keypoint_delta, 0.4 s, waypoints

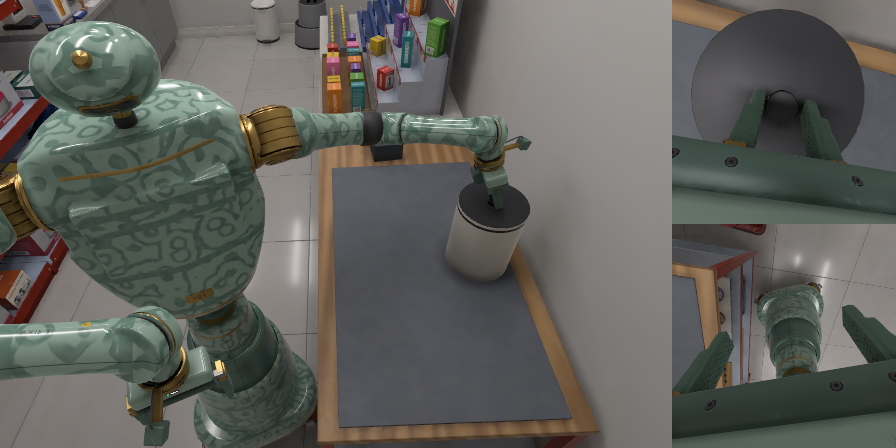R -259 673 245, 0 100 0, -92 0 -39, 110. L 380 729 770, 33 94 1, 2 0 -100, 37. Base. Camera 982, -3 72 69, 100 4 0

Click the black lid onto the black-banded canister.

R500501500 L498480500501500501501500501 B500500500
